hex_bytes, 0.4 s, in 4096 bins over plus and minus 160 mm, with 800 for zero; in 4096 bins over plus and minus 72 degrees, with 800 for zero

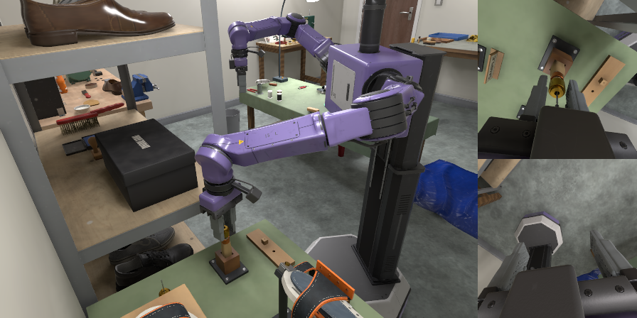R -10 378 1331, 0 100 0, -8 0 100, 94. L -66 524 600, 0 100 0, 65 0 76, 31. Base. Camera 1454, -3 48 88, 100 6 0

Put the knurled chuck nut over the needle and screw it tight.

8008008008008008000008018008058047FD2B0ACC800800800
